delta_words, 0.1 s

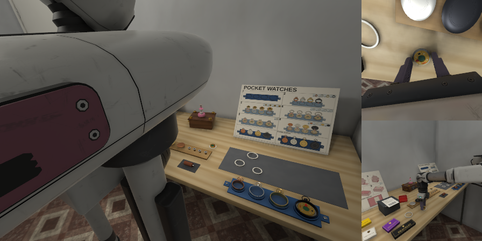R -264 527 769, 0 100 0, 99 0 -14, 45. Base. Camera 548, -5 45 89, 99 11 0

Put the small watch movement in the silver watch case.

R down 3 tipaway 0 close 14
